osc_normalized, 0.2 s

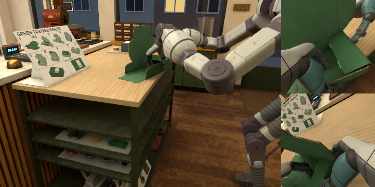R 783 -98 932, -17 85 -49, 94 0 -33, 68, tips 21 15 154, 30 103 155, 6 104 155. L 730 37 891, -24 -18 -95, -94 29 18, 61, tips 21 -16 153, 30 -98 154, 6 -98 152. Base. Camera 469 1294 1240, 26 -88 -39, -96 -29 1

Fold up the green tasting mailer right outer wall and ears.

[0.005, 0.011, 0.010, -0.019, 0.052, -0.084, -0.12, 0.000, 0.000, 0.000, 0.000, 0.000, 0.000, 0.000, 0.000, 0.000, 0.000, 0.000, 0.000, 0.000, 0.000, 0.000, -0.01, 0.000, 0.000, 0.000, 0.000, 0.000, 0.000, 0.000, 0.000, 0.000, 0.000, 0.000, 0.000]
